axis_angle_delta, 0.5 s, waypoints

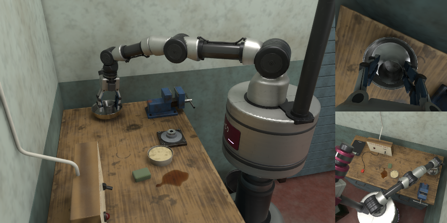R 618 -400 48, 14 -4 -99, -97 -20 -13, 71. Camera 619 898 754, -19 -84 -50, -97 22 0

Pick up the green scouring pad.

position: -0.6 0.4 4.6
